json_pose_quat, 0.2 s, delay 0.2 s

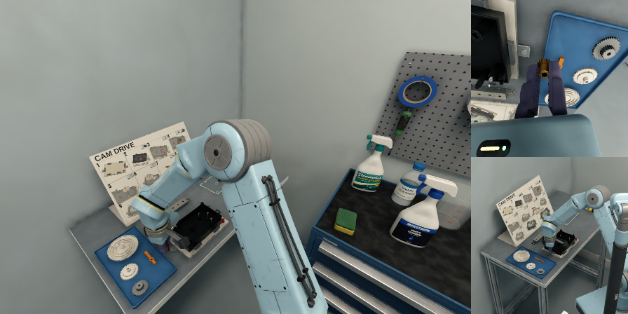R 490 204 87, 0 0 -100, -80 60 0, 12. Base. Camera 23 152 682, 79 -31 -53, -37 -93 0
{"arm": {"position": [0.490, 0.204, 0.087], "rotation": [0.000, 0.445, -0.896, 0.000], "gripper": 0.012}, "base": [0.000, 0.000, 0.000]}

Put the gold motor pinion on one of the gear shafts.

{"arm": {"position": [0.531, 0.120, 0.087], "rotation": [0.000, 0.445, -0.895, 0.000], "gripper": 0.000}, "base": [0.000, 0.000, 0.001]}
